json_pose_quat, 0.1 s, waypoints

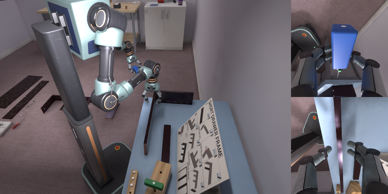R 266 -257 978, 0 0 -100, 63 -78 0, 40, tips 0 -29 146, 12 28 147, -12 28 147. L 539 230 884, 14 -30 -94, 93 -29 23, 35, tips 0 29 146, 12 -23 144, -12 -23 145. Base. Camera -325 -888 1693, 51 60 -62, 74 -67 -4
{"right": {"position": [0.266, -0.257, 0.978], "rotation": [0.002, -0.943, -0.332, 0.000], "gripper": 0.040, "thumb": [0.000, -0.029, 0.146], "index": [0.012, 0.028, 0.147], "middle": [-0.012, 0.028, 0.147]}, "left": {"position": [0.539, 0.230, 0.884], "rotation": [0.165, 0.803, 0.572, -0.032], "gripper": 0.035, "thumb": [0.000, 0.029, 0.146], "index": [0.012, -0.023, 0.144], "middle": [-0.012, -0.023, 0.145]}, "base": [0.000, 0.000, 0.000]}

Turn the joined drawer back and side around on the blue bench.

{"right": {"position": [0.266, -0.258, 0.944], "rotation": [0.002, -0.941, -0.340, 0.000]}, "left": {"gripper": 0.020, "thumb": [0.000, -0.011, 0.128], "index": [0.012, 0.009, 0.128], "middle": [-0.012, 0.010, 0.128]}, "base": [0.000, 0.000, 0.001]}
